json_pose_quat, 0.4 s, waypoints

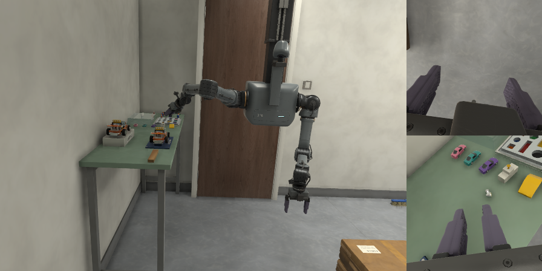R -68 -688 988, -46 -63 -63, -77 63 -6, 25. L 450 107 583, 0 0 -100, 0 -100 0, 94. Base. Camera 1813 -384 1325, -97 -3 -25, -4 100 5
{"right": {"position": [-0.068, -0.688, 0.988], "rotation": [0.374, 0.376, -0.821, 0.210], "gripper": 0.025}, "left": {"position": [0.450, 0.107, 0.583], "rotation": [0.000, 1.000, 0.000, 0.000], "gripper": 0.094}, "base": [0.000, 0.000, 0.000]}

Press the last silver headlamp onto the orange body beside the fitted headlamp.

{"right": {"position": [-0.130, -0.715, 0.900], "rotation": [0.421, 0.399, -0.786, 0.213]}}
